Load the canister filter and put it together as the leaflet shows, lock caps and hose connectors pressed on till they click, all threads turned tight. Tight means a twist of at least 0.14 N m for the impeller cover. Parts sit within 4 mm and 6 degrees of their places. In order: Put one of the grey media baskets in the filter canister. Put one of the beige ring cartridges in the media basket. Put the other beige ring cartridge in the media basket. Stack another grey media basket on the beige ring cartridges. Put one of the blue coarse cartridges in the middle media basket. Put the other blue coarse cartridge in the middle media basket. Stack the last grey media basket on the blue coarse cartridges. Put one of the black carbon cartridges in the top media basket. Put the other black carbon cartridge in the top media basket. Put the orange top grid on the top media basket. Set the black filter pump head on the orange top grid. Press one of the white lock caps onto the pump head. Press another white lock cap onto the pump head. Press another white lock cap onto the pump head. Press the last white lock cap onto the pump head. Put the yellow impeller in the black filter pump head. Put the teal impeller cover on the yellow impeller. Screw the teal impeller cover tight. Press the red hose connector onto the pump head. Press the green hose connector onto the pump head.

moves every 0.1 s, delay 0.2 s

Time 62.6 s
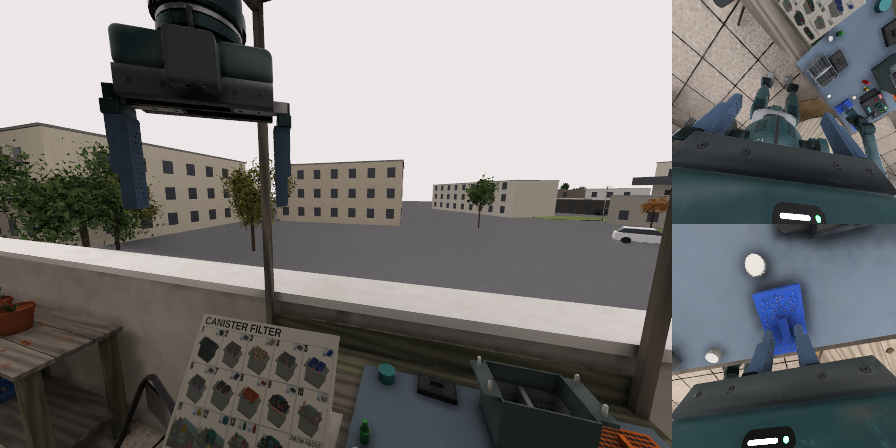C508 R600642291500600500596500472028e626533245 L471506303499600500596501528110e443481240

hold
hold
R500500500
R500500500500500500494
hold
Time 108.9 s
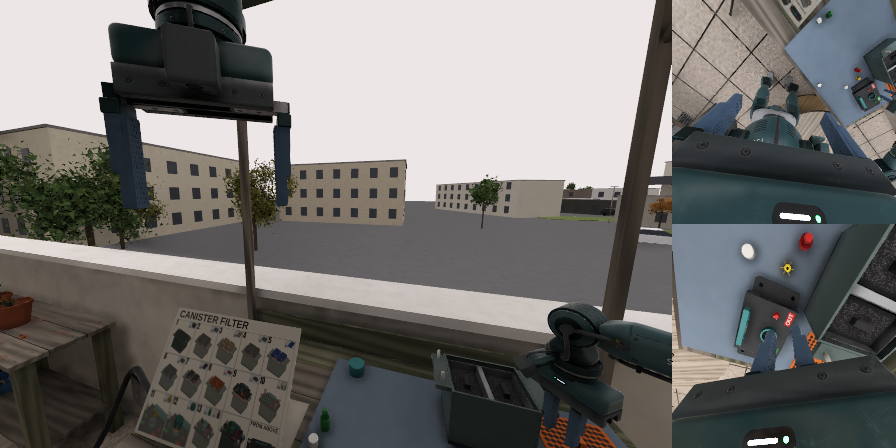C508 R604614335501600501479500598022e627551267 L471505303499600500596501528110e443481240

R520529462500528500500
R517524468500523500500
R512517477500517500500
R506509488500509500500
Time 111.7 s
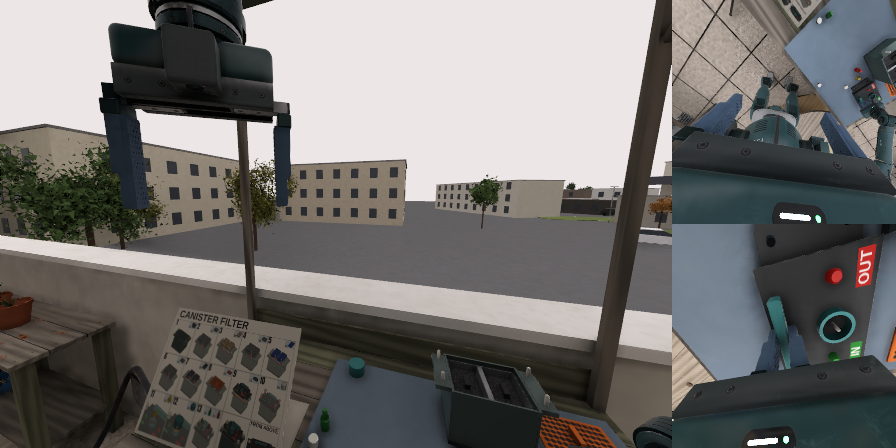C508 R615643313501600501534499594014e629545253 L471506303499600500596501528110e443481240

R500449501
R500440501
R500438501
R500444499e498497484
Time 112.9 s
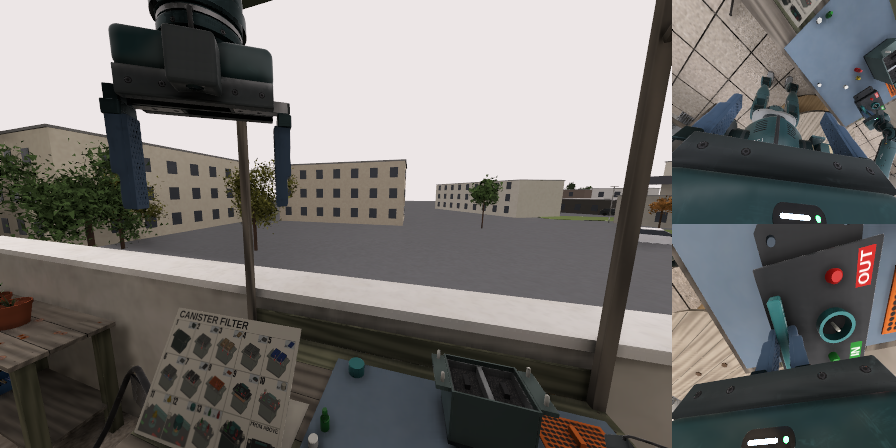C508 R617630303501600500534500594014e627541237 L471506303499600500596501528110e442482240

R501517498e501504508
R500512499e501504505
hold
R500499500
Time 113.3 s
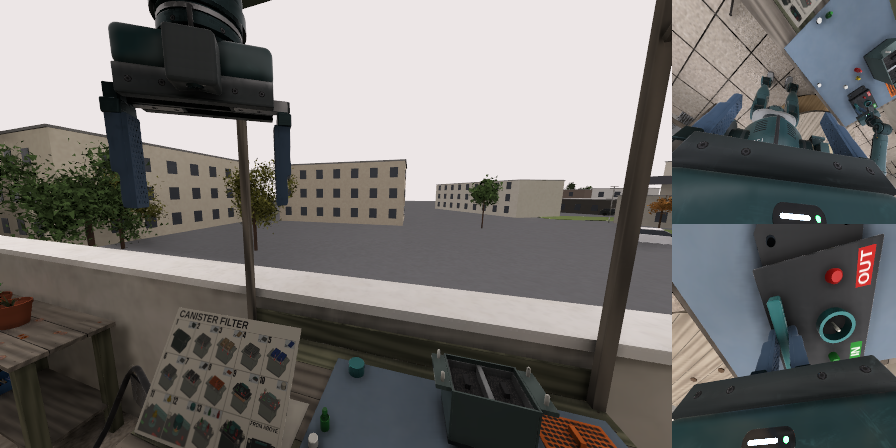C508 R618642301501600500534500594014e628542241 L471505303499600500596501528110e443481240

hold
hold
R500500500500500500510
hold
hold
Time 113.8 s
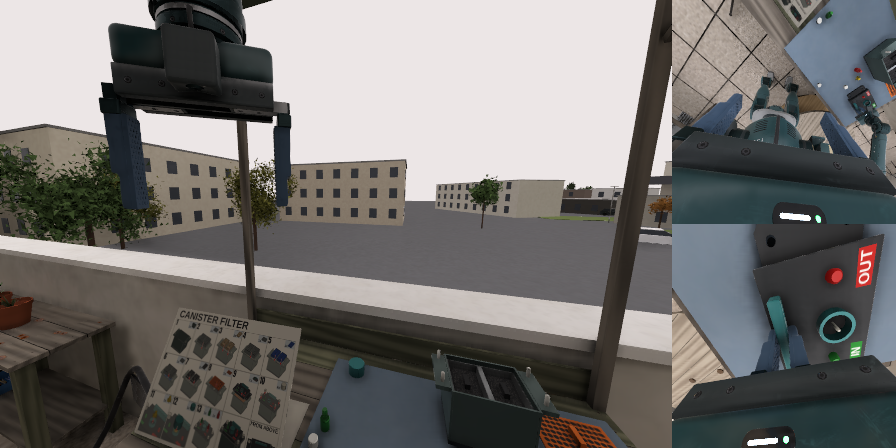C508 R618643301501600500533500594014e628543242 L471506303499600500596501528110e443481240

hold
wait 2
R498484504
R495468510
R488462522
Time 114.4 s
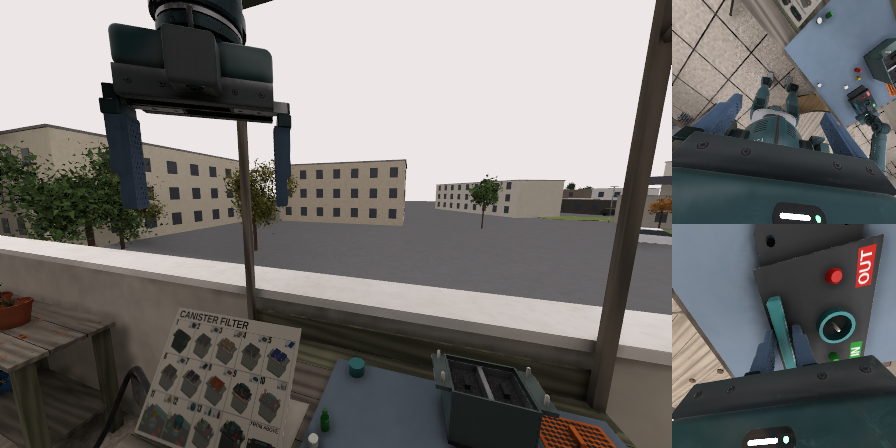C508 R618643301501600500533499594024e628543242 L471506303499600500596501528110e443481240

R481463534
R477468541
R476472544
R476474545500499500500
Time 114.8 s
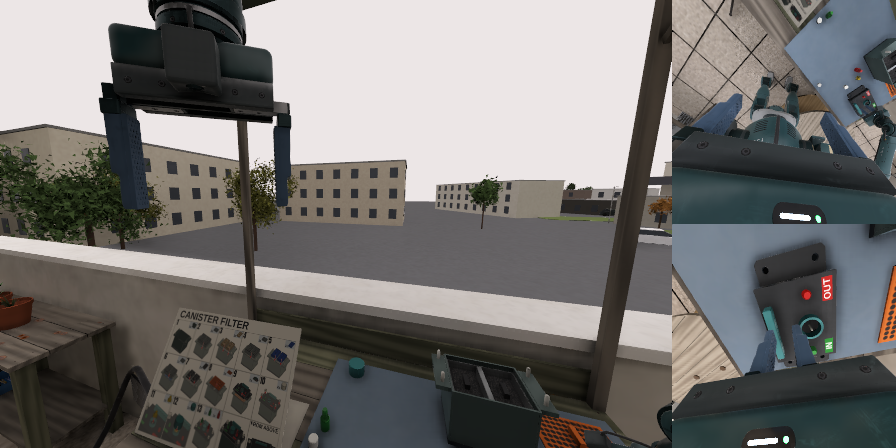C508 R613627310501600500533499594024e629543244 L471506303499600500596501528110e443481240

R475474545
R475474545
R475475545500499500500
R475482546
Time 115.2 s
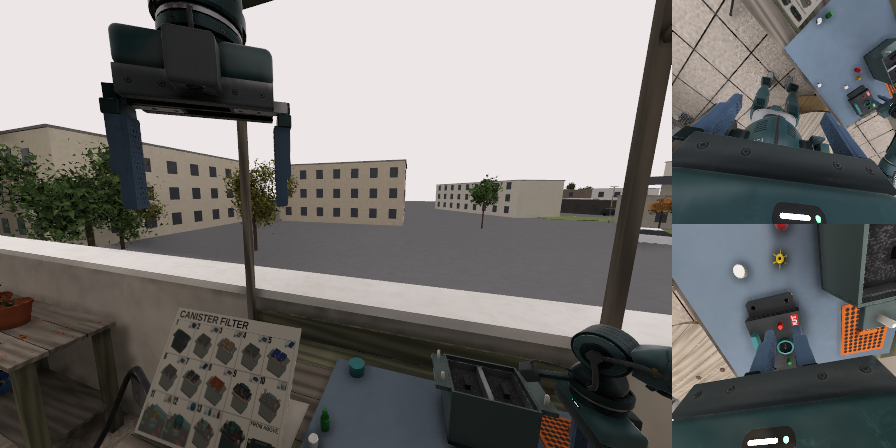C508 R603615330501600500533500594024e628549261 L471506303499600500596501528110e443481240

R475490545
R479501537
R486508526e486506525
R493507514501499500500
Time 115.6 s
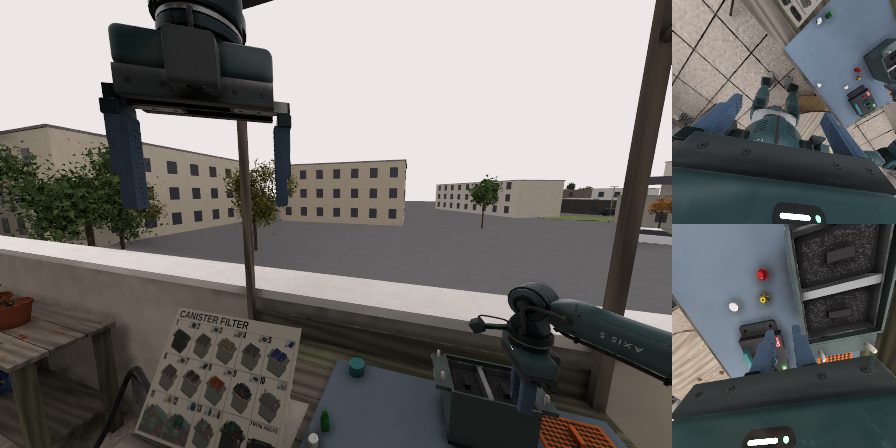C508 R591607351501600500532500595024e621558283 L471506303499600500596501528110e443481240

hold
hold
hold
R500509500
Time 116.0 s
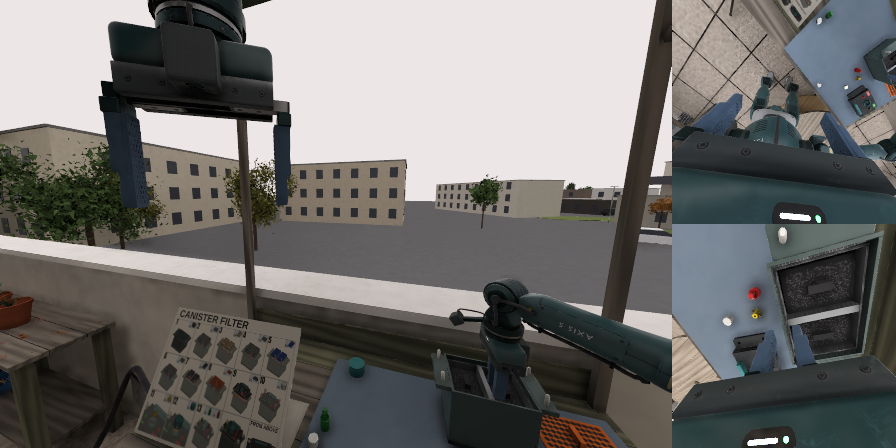C508 R588609358501600500532500595024e617559290 L471505303499600500596501528110e443481240

R500518500
R500519500
R500515500
R500508500
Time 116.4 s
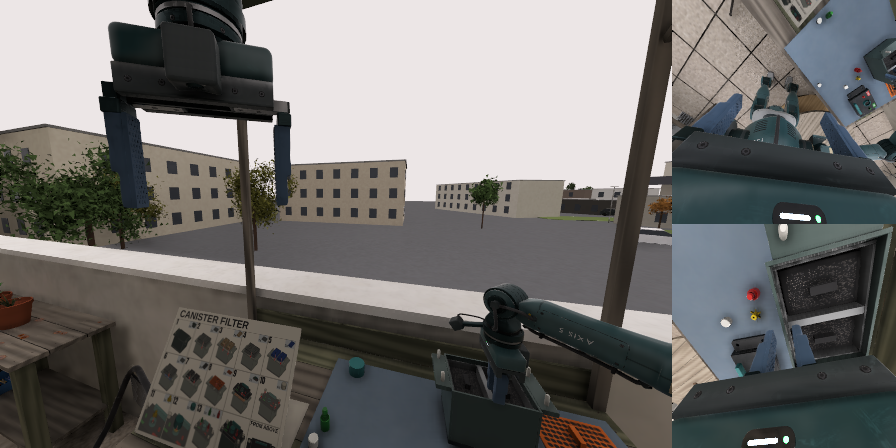C508 R588613358501600500532500595024e617560290 L471505303499600500596501528110e443482240

hold
hold
R501500499500500500476
hold
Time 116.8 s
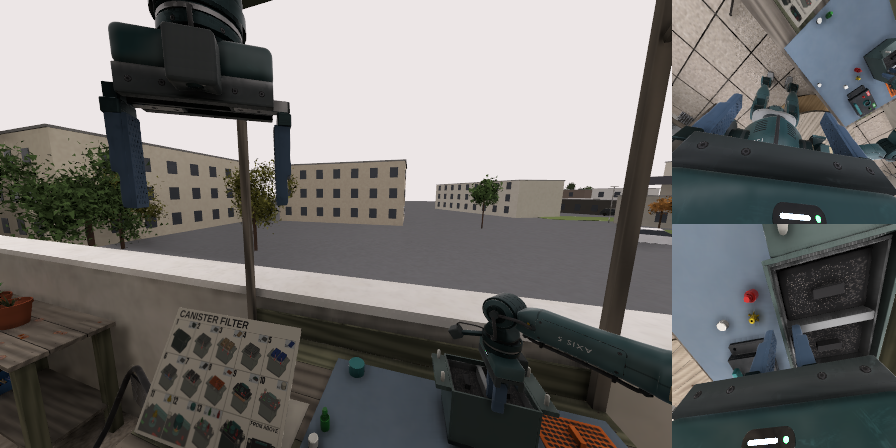C508 R588617358501600500531499595024e617561289 L471505303499600500596501528110e443481240

R500500500
hold
hold
hold
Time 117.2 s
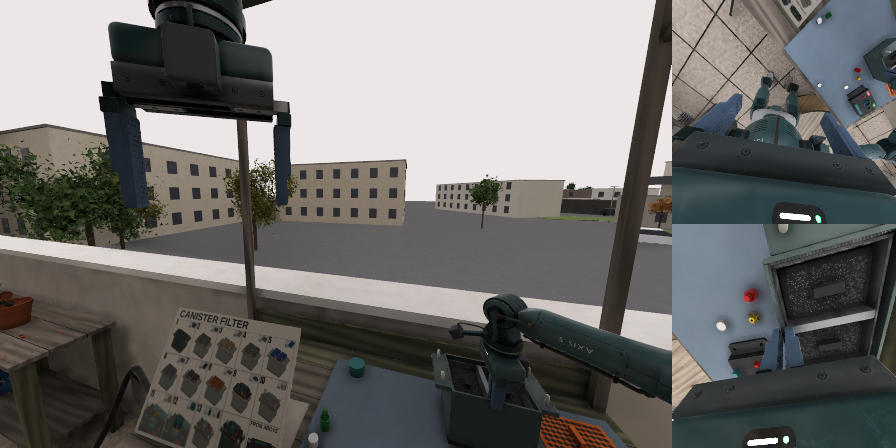C508 R588617358501600500531499595004e618561289 L471505303499600500596501528110e443481240

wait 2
R498498495
R496497489
R494497484
R493497482
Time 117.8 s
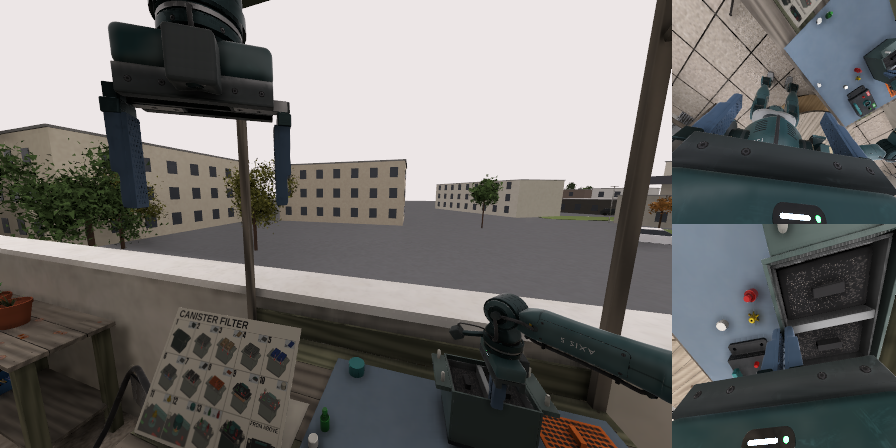C508 R587617357501600501532498595004e618561288 L471505303499600500596501528110e442481240

R495497487
hold
R500498500
R501499502
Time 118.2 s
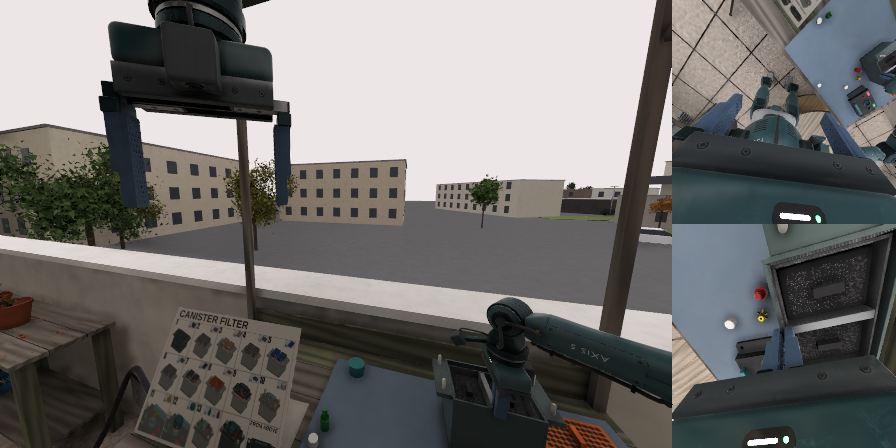C508 R586617352501600501532499595004e620560285 L471505303499600500596501528110e443481240

R501500502
hold
hold
R501500502500500500514
hold
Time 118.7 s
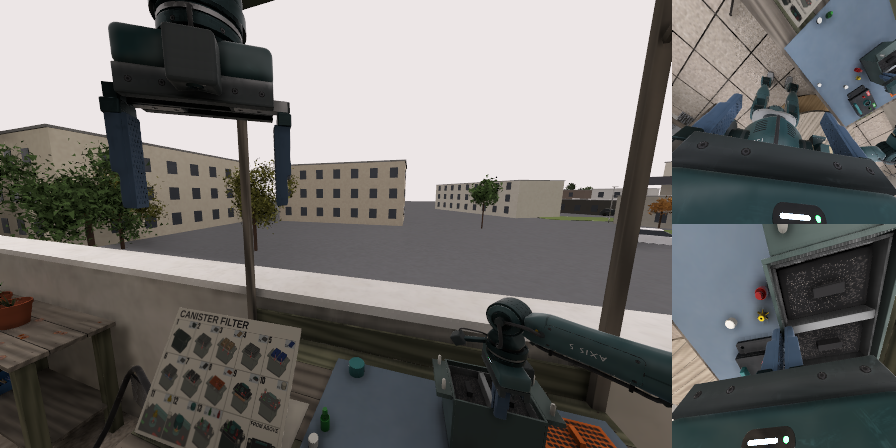C508 R586617353501600500532500595004e620560286 L471505303499600500596501528110e443481241

hold
hold
hold
hold
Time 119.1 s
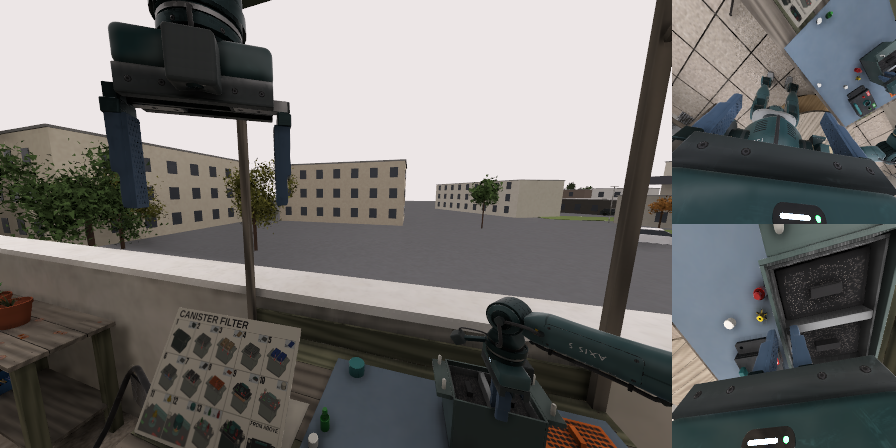C508 R586617353501600500532500595018e619560286 L471505303499600500596501528110e443481240

hold
R505485501500504501500
R513470503501511501500
R528468506501522502500
R542473508502532503500
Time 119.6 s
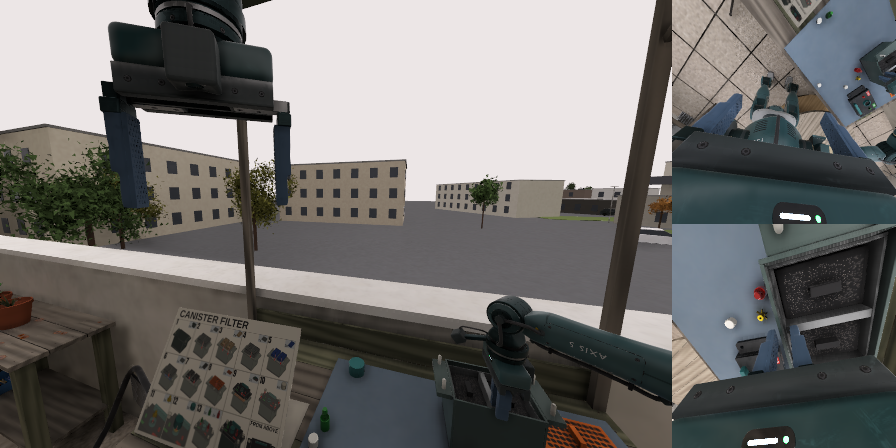C508 R587615353500600500534500594018e620560286 L471505303499600500596501528110e443481240

R550478510503538503500
R552484512503540503500
R553494512503540502500
R553505512504540502500
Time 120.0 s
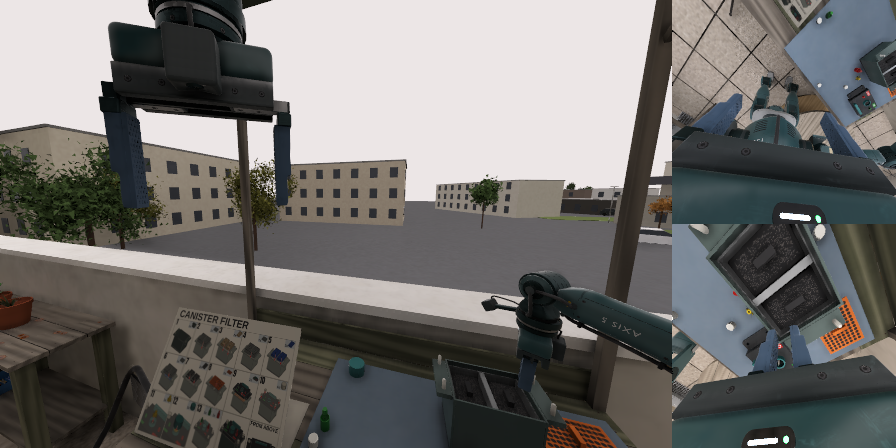C508 R604602356497600504572499570018e622557282 L471505303499600500596501528110e443481240

R547520511504536501500
R540533508504530500500
R533544507503524499500
R527549506502520499500
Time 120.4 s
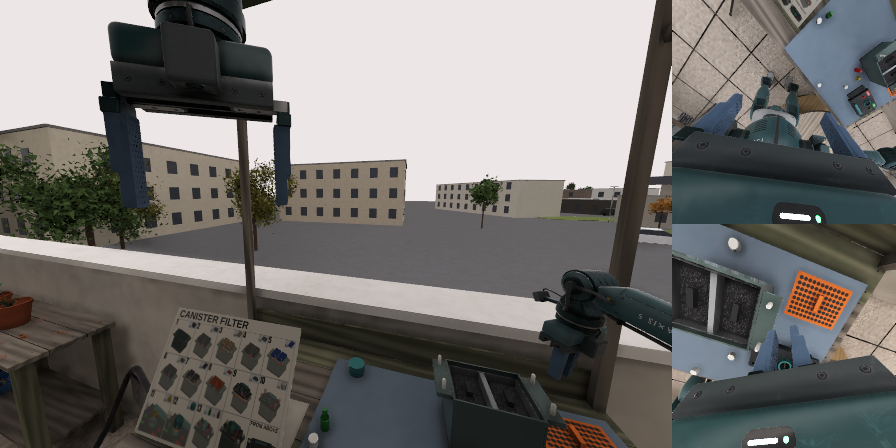C508 R627604361498599511599500517018e622557281 L471505303499600500596501528110e443481240

R524551506502518499500
R523550505502517499500
R518541504502514499500
R513530503502510499500
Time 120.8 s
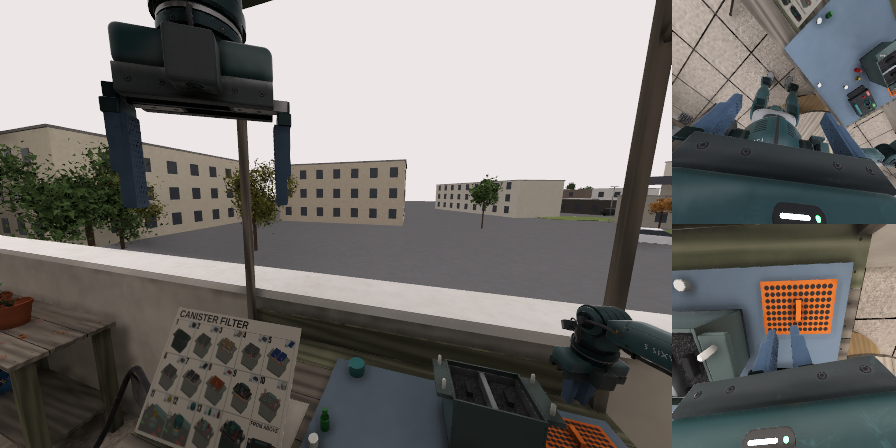C508 R640624364503599515599499484018e621560283 L471505303499600500596501528110e443481240

R507516501501505499500
R502505500
R500500500500500500500
Re500496501
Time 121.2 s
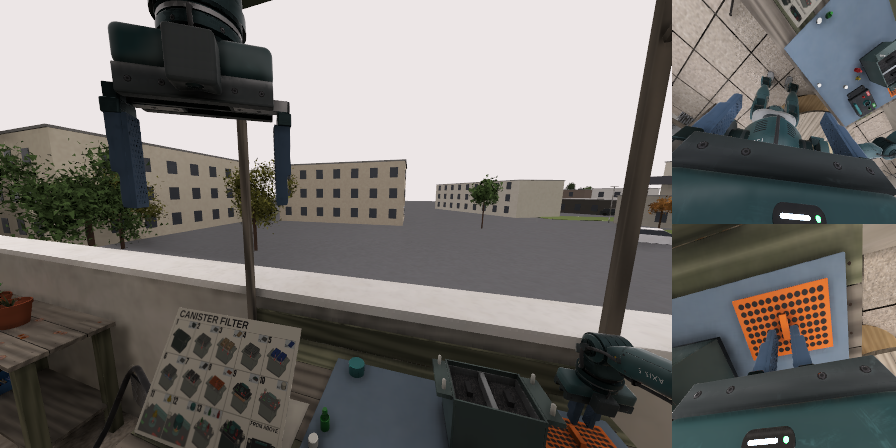C508 R646638365507598516595499468018e618565287 L471505303499600500596501528110e443481240

hold
hold
hold
R499513500500500500509
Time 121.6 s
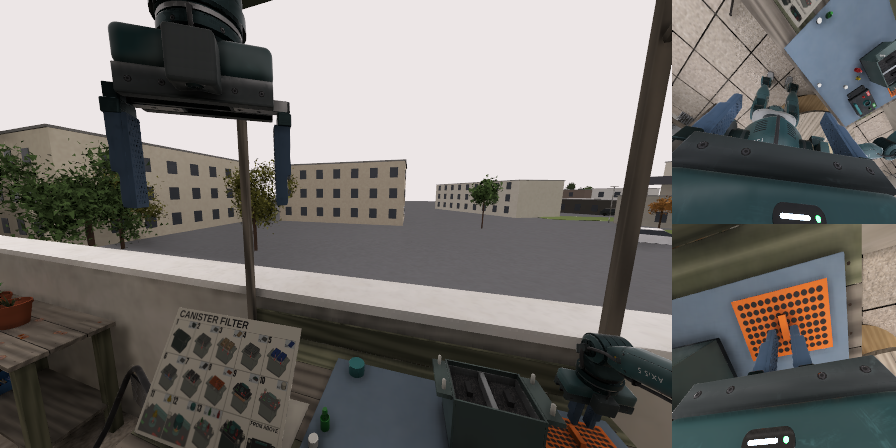C508 R647638365507598516595499468018e618564288 L471505303499600500596501528110e443481240

R499525500
R500526501
R501519500
R500510500
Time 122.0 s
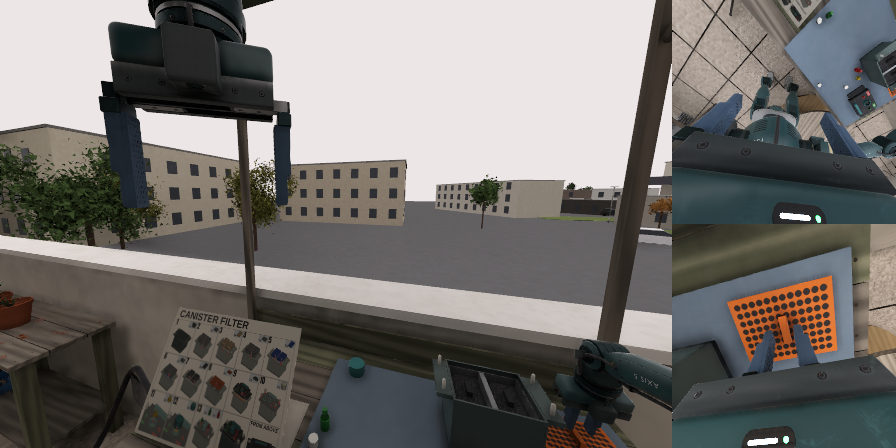C508 R646643365507598516595499468027e617567289 L471505303499600500596501528110e443481240

hold
hold
hold
R500500500500500500494
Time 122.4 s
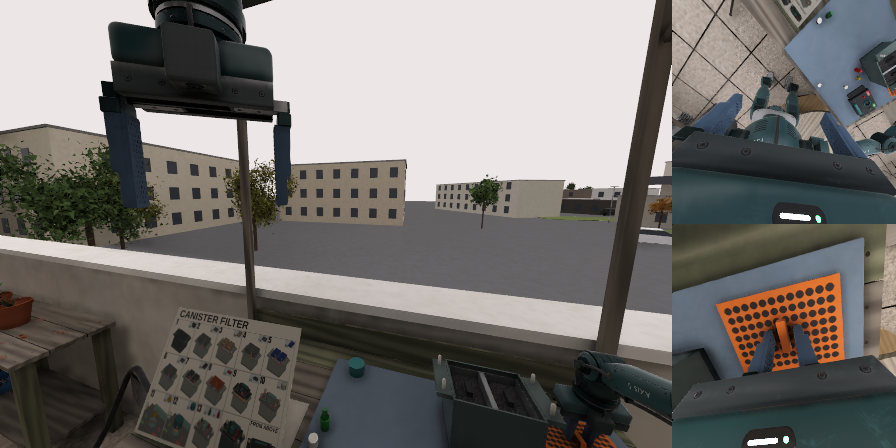C508 R646649365507598516595499468027e615569291 L471505303499600500596501528110e443481240

hold
hold
R500500500500500500494
hold
R500500500500500500495
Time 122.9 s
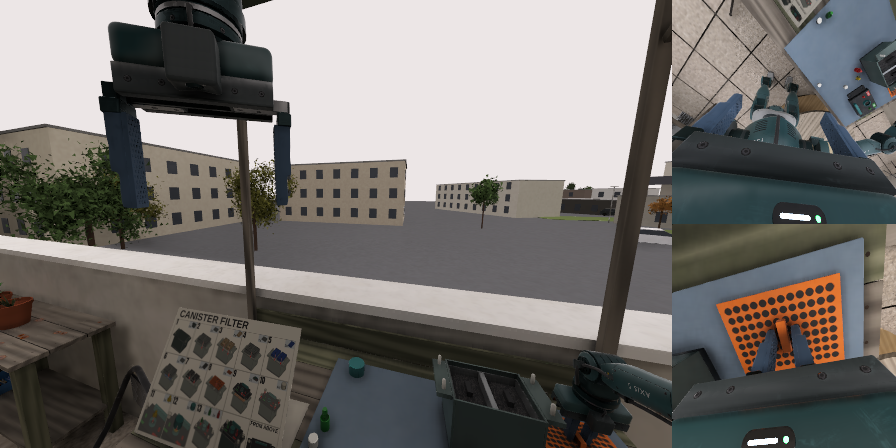C508 R646649365507598516595499468017e615569291 L471505303499600500596501528110e443481240

hold
R500500500500500500497
hold
R500500500500500500497
R500500500500500500497
R500500500500500500497
R500500500500500500497
R500500500500500500497
R500500500500500500497
R500495500500500500497
R500487500500500500497
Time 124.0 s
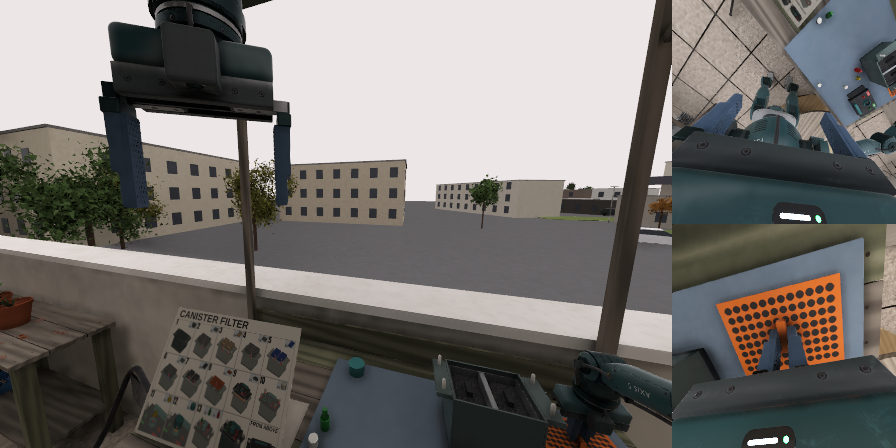C508 R646649365507598516595499468011e615569291 L471505303499600500596501528110e443481240

R500474500500500500497
R500460500500500500497
R500451500500500500497
R500446499500500500497
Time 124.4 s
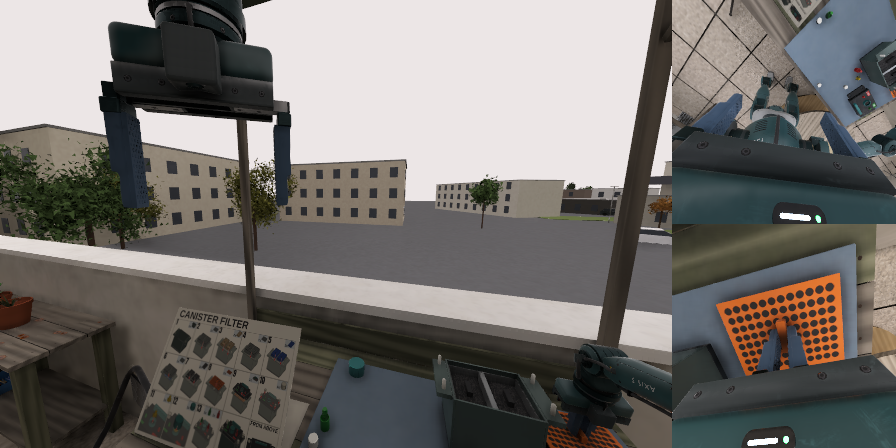C508 R646643365507598516595499468011e617566289 L471505303499600500596501528110e443481240

R500444500500500500497
R500444500500500500497
R495448500500500500497
R487453500499500500497
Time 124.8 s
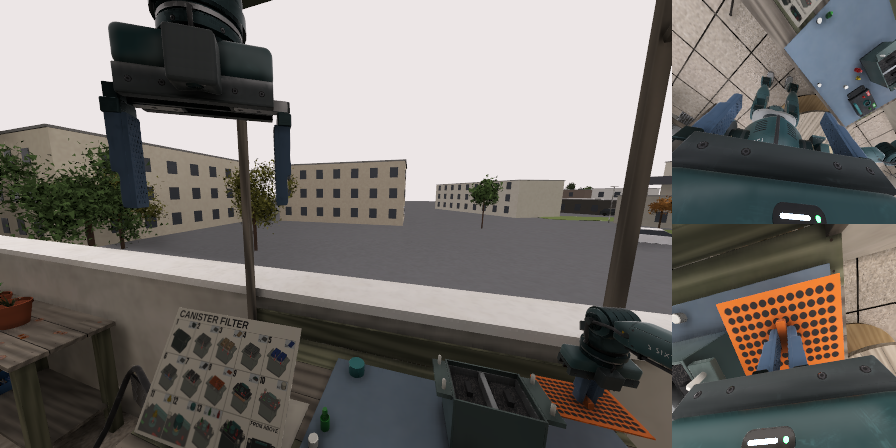C508 R646619365507598517595499468011e620559284 L471505303499600500596501528110e443482240

R472466502499500500497
R455484503500500500497
R446495502500500500497
R444498502500499501497
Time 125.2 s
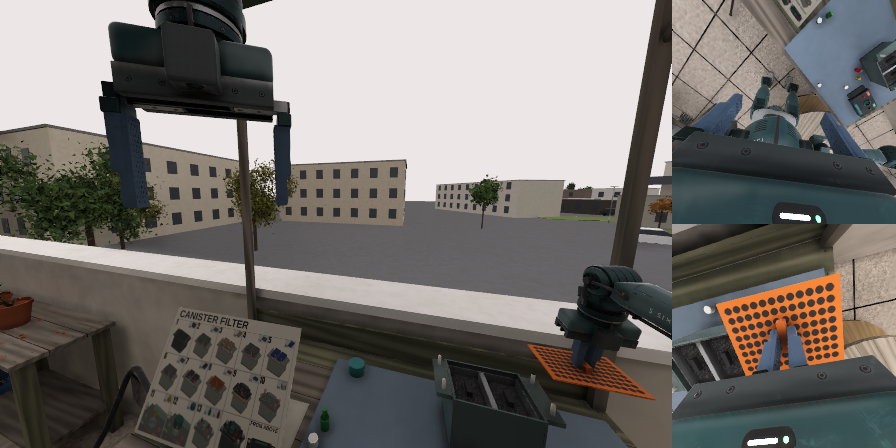C508 R640599365507598516595499467011e621556284 L471505303499600500596501528110e443482240

R443498502500499501497
R443499502500500501497
R446506502500500501497
R452519502500500500497
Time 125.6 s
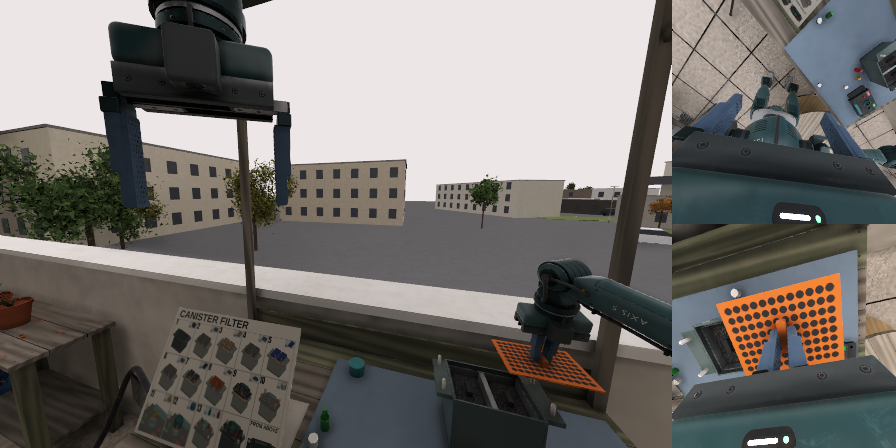C508 R615597367507598517595499468011e621557284 L471505303499600500596501528110e443482240

R463527502499500500497e494504510
R476528501499500501497
R488520500500500501497
R496510499500499500497
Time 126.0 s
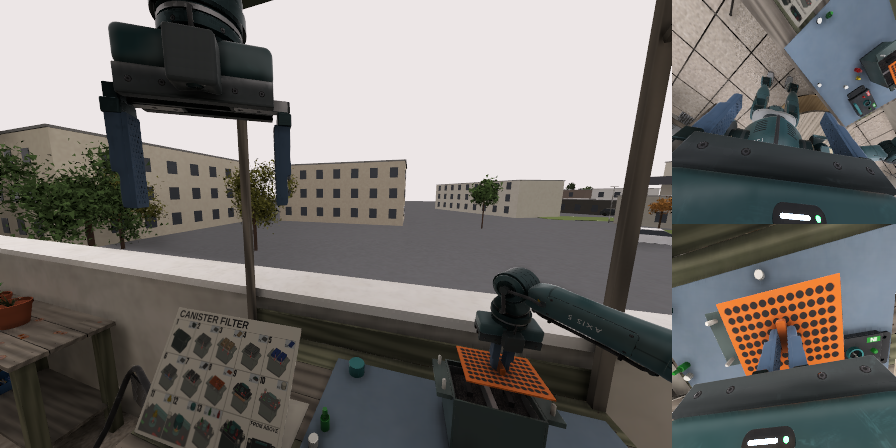C508 R594605368507598516595499468011e618559289 L471505303499600500596501528110e443481240

R499501500500499500504
hold
hold
R500504500
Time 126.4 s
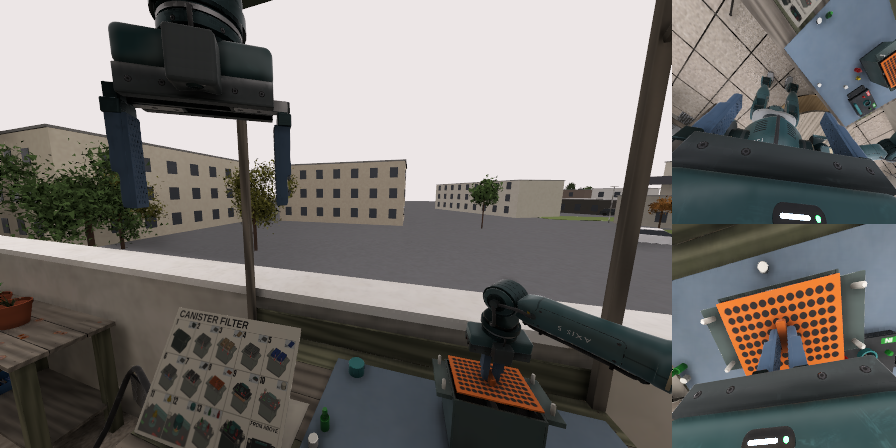C508 R591610368506598516595499469011e617560290 L471505303499600500596501528110e443481240

R500508500
R501509500
R501509500
R500510500
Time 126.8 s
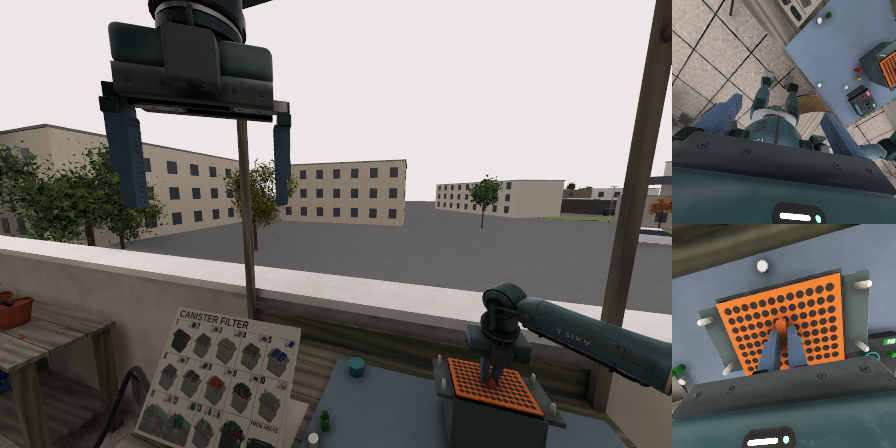C508 R591612368506598516595499469011e617560290 L471505303499600500596501528110e443481240

R500509500
R500506500
hold
hold
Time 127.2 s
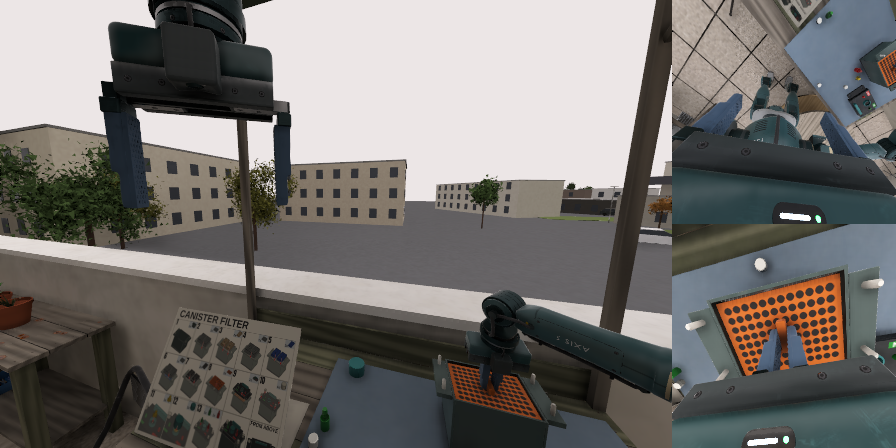C508 R591616368506598516595499469011e617561290 L471505303499600500596501528110e443481240

hold
R500501500500501500510
hold
hold
hold
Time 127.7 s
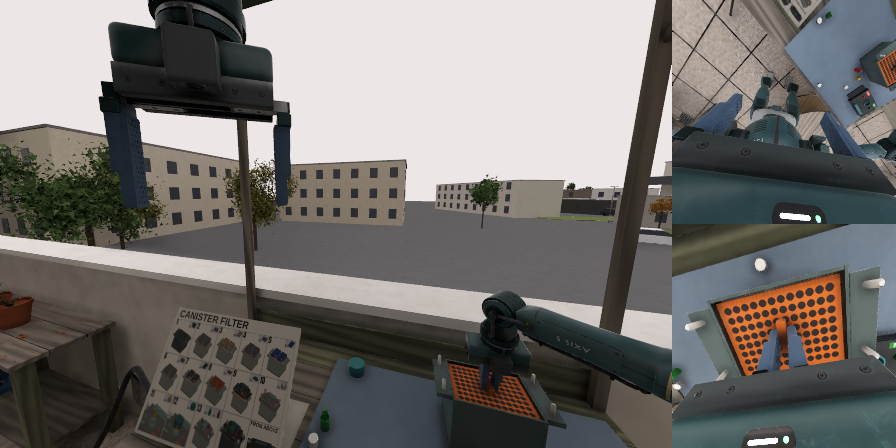C508 R591616368506598517595499468015e617561290 L471505303499600500596501528110e443481240

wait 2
R502483494500496500500
R506467486499490500500
R513470469497479501500
R519481453496468501500
